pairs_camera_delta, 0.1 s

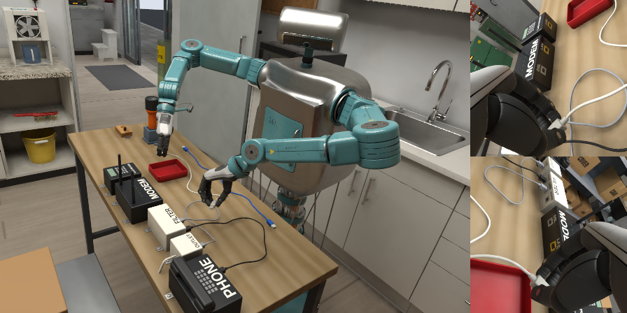R -258 -17 1212, -20 88 42, 5 44 -90, 8, tips 16 36 124, 21 59 125, 4 59 125. L -60 131 978, -15 91 39, 92 27 -28, 8, tips 16 -36 123, 21 -59 125, 5 -58 125. Base. Camera 1520, 10 -88 -46

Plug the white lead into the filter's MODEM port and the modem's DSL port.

R: position x=+19 y=+27 z=-28 rotation rx=+0.8 ry=-12.9 rz=-6.5 grip=-8 thumb thumb_x=+2 thumb_y=+21 thumb_z=-8 index index_x=-1 index_y=-13 index_z=-5 middle middle_x=+0 middle_y=-8 middle_z=-3 | L: position x=-26 y=-4 z=+29 rotation rx=-1.0 ry=+12.3 rz=+6.7 grip=-8 thumb thumb_x=+3 thumb_y=-25 thumb_z=-11 index index_x=-1 index_y=+16 index_z=-7 middle middle_x=+0 middle_y=+11 middle_z=-5 | base forward=+0 left=+0 turn_left=+0.0
